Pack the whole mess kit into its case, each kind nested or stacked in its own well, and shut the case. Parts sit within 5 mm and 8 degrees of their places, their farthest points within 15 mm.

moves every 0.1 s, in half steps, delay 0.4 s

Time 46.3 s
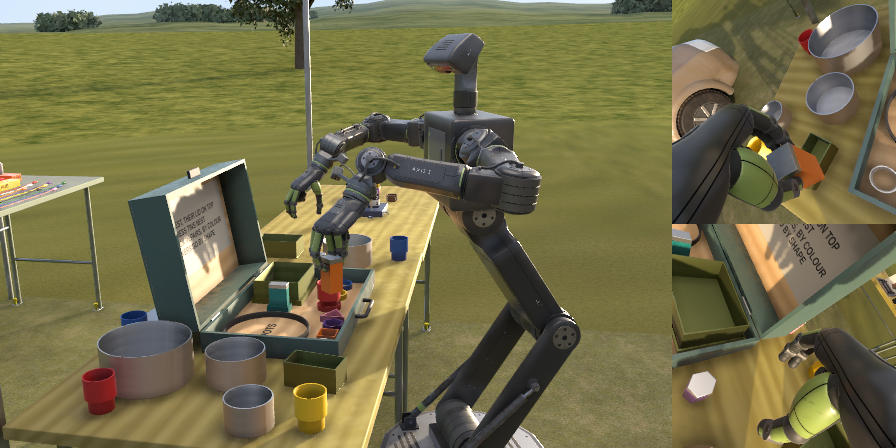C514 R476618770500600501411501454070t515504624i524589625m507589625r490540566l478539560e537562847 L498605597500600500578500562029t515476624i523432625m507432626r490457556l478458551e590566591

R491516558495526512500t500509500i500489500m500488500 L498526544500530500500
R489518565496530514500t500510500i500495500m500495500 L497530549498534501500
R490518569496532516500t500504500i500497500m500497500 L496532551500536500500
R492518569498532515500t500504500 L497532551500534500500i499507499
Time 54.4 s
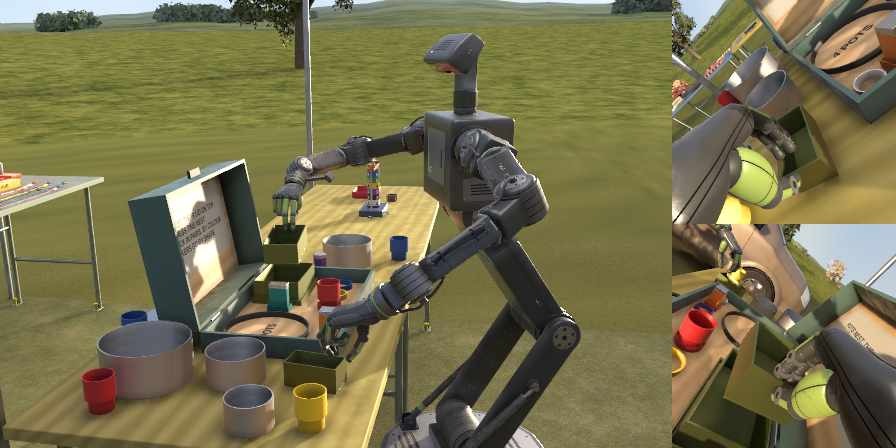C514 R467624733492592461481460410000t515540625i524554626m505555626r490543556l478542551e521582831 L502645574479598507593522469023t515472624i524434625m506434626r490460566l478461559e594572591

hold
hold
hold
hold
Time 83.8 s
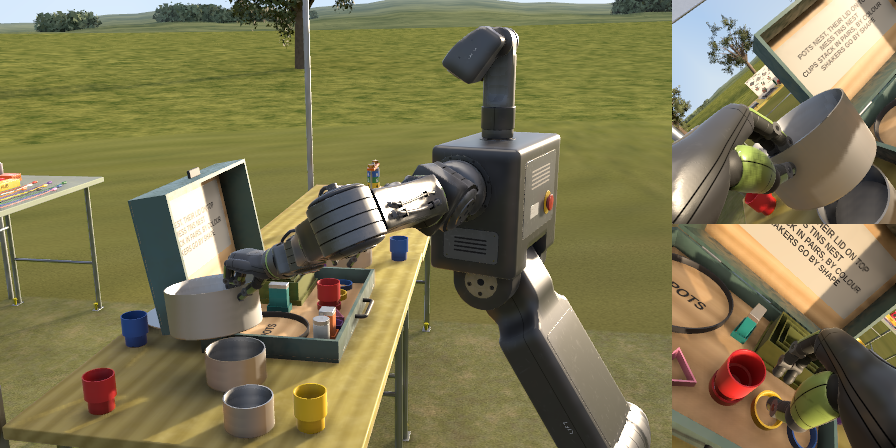C514 R506633700480598505405480525022t515529624i524566625m506566625r490540566l478539560e607572718 L458614581463587532565549442000t514458624i524444625m506443627r490457556l478458551e504555480

R522494608506532507500e522496498 L524498608502518501500
R524496608506534507500 L522516602502518501500
R524496609506534507500 L521538592502516501500
R522496608506532507500 L517558568502512501500
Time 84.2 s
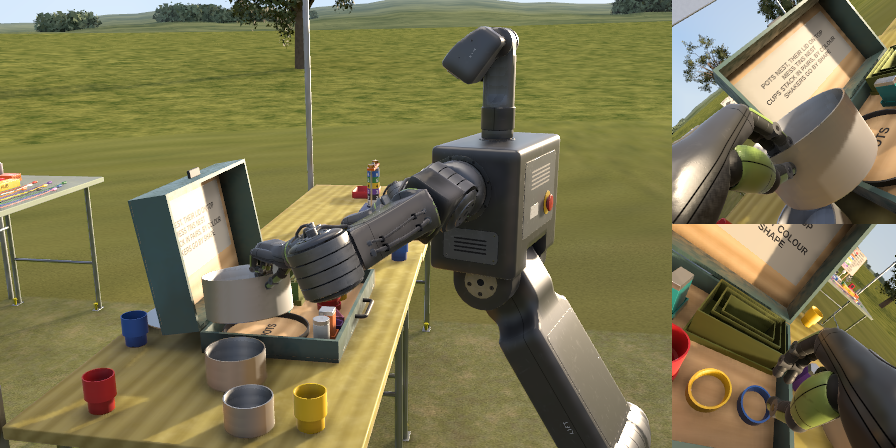C514 R510633721478597513413475543022t515528624i524566625m506566625r490540566l478539560e615572717 L465614600468587537557549434000t514458624i524444625m506443626r490457556l478458551e494577490

R521494604507532509500 L511570539502506501500
R521494604507532509500 L506564515
R521494604506532507500e482506501 L502544501502502501500
R518506593505530505500e473510501 L501522498
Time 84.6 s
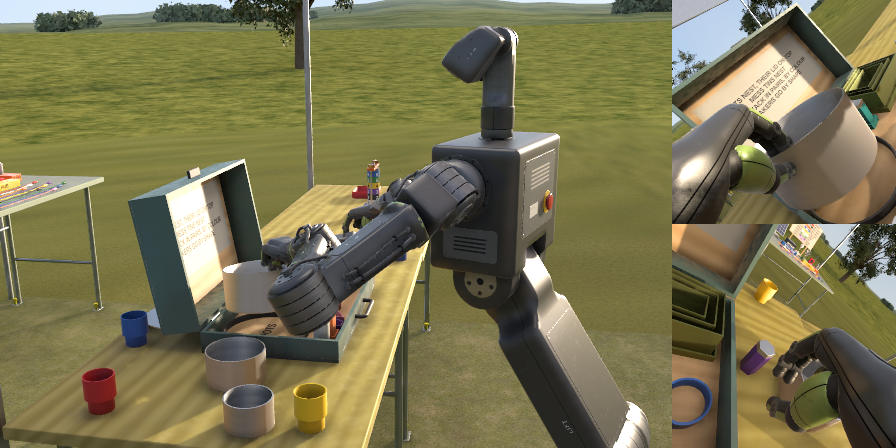C514 R515633745477595522427469561022t515528624i524566625m506566625r490540566l478539560e617572717 L469622620472587540549549428000t514458624i524444625m506443626r490457556l478458551e487594506

R514522573505524505500e471512502 Lt505482493i497510496
R510534543505514503500e479522498
R505532517e483518499
R502522499e487510499
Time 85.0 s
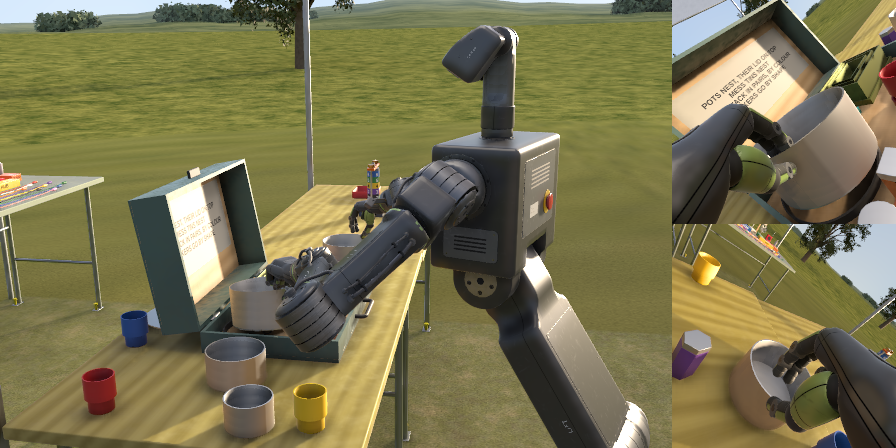C514 R519632768479593530445463575022t515528624i524566625m506566625r490540566l478539560e614574717 L469633622472587541547549427000t514458624i524444625m506443626r490457556l478458551e490600508

Re496506499
R499496496500500500500
hold
hold
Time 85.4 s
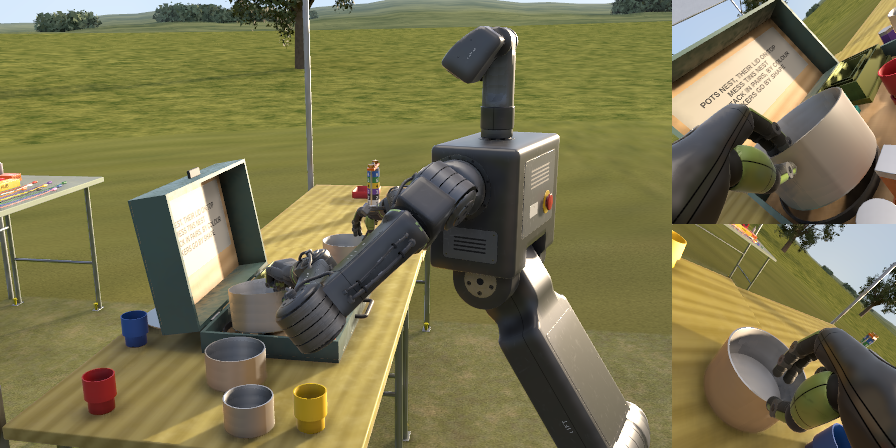C514 R521640774480592534450461577022t515528624i524566625m506566625r490540566l478539560e611577717 L469633623473587541547549427000t514458624i523443625m506444626r490457556l478458551e490600508

hold
hold
R501496496 L499496498
R500496494 L499496496
